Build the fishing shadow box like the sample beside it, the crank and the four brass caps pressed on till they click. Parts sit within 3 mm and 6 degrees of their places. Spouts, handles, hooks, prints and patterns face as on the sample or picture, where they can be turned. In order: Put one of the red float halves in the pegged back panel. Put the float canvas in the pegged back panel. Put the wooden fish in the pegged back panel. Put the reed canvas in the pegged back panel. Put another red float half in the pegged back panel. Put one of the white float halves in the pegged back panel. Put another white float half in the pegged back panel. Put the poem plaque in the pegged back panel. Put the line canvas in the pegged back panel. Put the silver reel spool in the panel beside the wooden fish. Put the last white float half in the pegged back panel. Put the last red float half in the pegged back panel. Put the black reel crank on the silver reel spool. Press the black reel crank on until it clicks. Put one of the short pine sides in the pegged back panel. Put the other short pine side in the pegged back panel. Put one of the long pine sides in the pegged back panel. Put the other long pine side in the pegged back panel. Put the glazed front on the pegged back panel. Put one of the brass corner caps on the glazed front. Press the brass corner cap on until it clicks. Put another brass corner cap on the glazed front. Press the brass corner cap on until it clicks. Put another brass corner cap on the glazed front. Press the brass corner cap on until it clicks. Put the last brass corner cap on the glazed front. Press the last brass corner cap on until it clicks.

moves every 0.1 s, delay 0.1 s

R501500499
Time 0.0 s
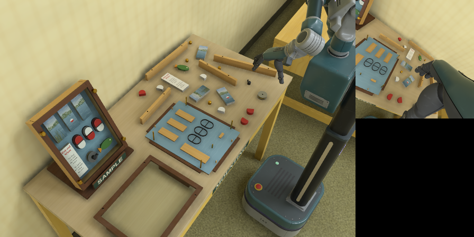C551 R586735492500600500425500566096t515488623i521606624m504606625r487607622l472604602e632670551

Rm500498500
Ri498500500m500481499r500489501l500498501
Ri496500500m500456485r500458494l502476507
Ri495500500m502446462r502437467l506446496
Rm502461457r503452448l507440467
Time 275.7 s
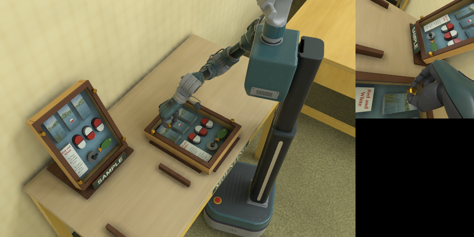C551 R495808481500600501411501454004t515534624i516562625m507545563r490542556l478542551e551789561

R543500451500494500500
R544500451500495500500
R543500451500495500500e502506465
R541503453500495500500e490497473
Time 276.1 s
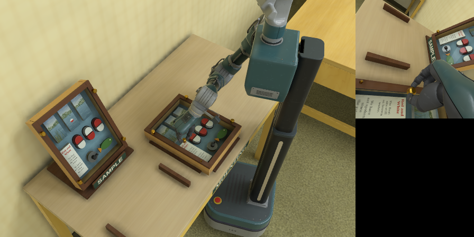C551 R512808462500600501415500447004t515534624i516562625m507545563r490542556l478542551e553793547

R536507459500496500500e480489480
R528512469e486492485
R519516480500499499500
R511514490
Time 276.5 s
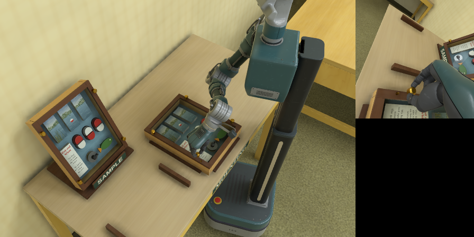C551 R523812449500600502417501444004t515534624i516562625m507545563r490542556l478542551e548791540

R505508496
hold
hold
hold
hold
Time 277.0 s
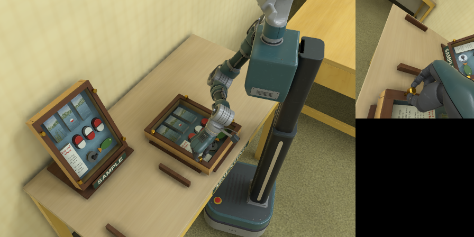C551 R524814448500600501417501444004t515534624i516562625m507545563r490542556l478542551e549791540

hold
R501500501t502510497r500501500
hold
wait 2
R502501500500500501500
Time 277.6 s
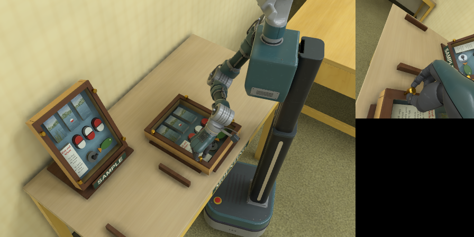C551 R524814448500600501417501444004t516534624i516562625m507545563r490543556l478542551e549791540

R503501500
R504502500500500502500
R504502499
R504503499500500502500
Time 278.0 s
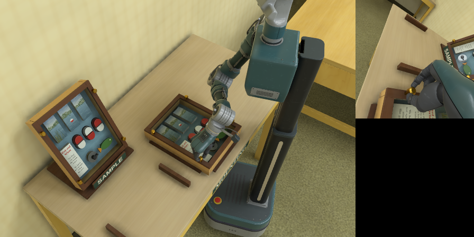C551 R525815448498600501417499444004t516534624i516562625m507545563r490543556l478542551e550792540

R502504499
R501506500
R501506500
R501506500
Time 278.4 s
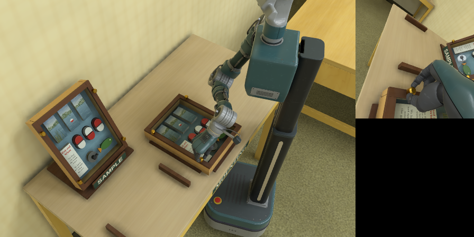C551 R525816448497600501417498444004t516534624i516562625m507545563r490543556l478542551e551792541

R501504499
R501503499
hold
hold
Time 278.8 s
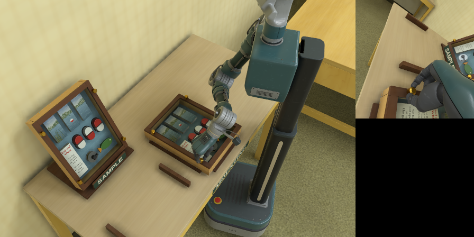C551 R525818448497600501417498444004t516534624i516562625m507545563r490543556l478542551e551793541

R501497500
R501493500
R501491499
R501491499
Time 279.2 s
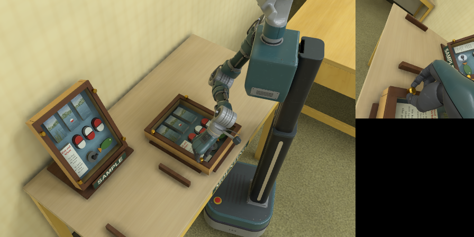C551 R525816448497600501417498444004t516534624i516562625m507545563r490543556l478542551e551792541

R501494500500500501500
R500497501
R500500501501500501500
hold
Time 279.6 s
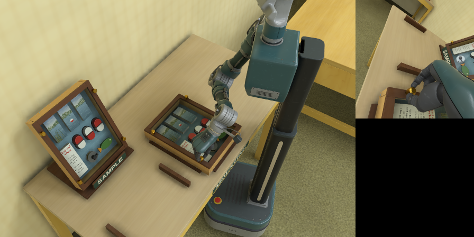C551 R525814448496600501417498444004t516534624i516562625m507545563r490543556l478542551e550792541

hold
R501500499
hold
R501501499
R501502499
R501504499499500499500
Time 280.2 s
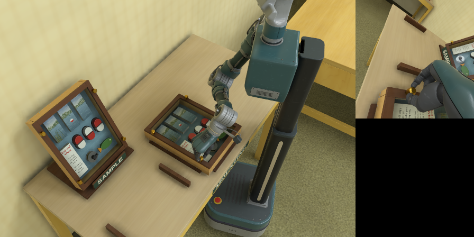C551 R525815448496600502417498444004t516534624i516562625m507545563r490543556l478542551e550792540

R501505499
R501506500
R501506500
R500506500
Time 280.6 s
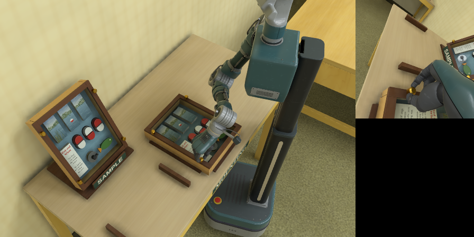C551 R525817448497600501417498444004t516534624i516562625m507545563r490543556l478542551e551793541

R500504499
R501502499
hold
hold
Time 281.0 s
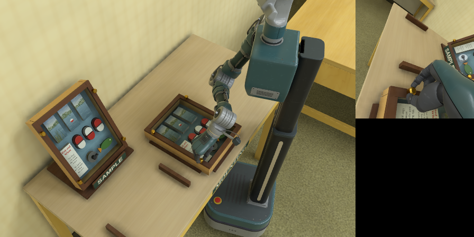C551 R525818448497600501417498444004t516534624i516561625m507545563r490543556l478542551e552793541

Rt500505499i500495499
R501500499t500499500i500499500
Ri500501500
Rt500498500i500501500
Rt500498500i500502500
Rt500498500i500503500
Rt500495500i500504500m500500503r500498503l500498503
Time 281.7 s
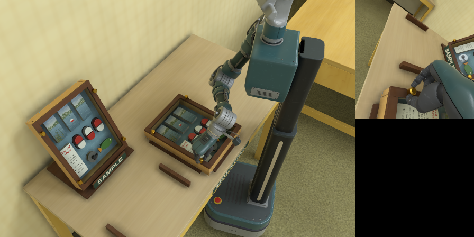C551 R525818448497600501417498444009t516530624i516564626m507545563r490543556l478542551e552793541

R501499500m500500506r500497504l500499503
R501494500m499500506r500498506l501498505
R501489500m499500506r500499505l501499503e494497500
R505488504499500499500m500500502r500500504l500500503
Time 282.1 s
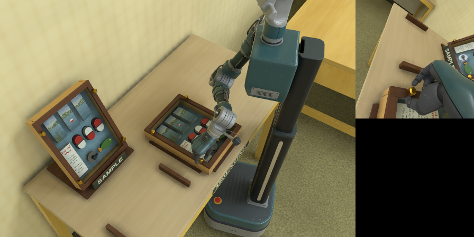C551 R525817448497600501417498444015t515526624i516568626m506544569r490540562l478540555e551792541

R509491508499500498500m500500502l500500503
R511496510499500498500m500500502r500500502l500500502
R510499508500500498500r500500502
R506502505m500500502l501500501
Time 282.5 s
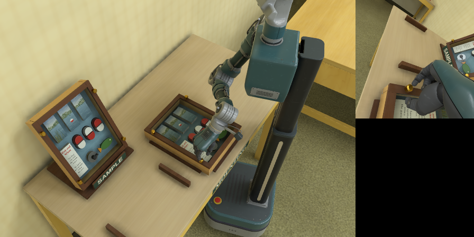C551 R528814451499600500417499444015t515526624i516568626m506544572r490540565l478540558e552793544

R502504501
R500507500
R501510500m500500501l500499501
R502514501i499502500
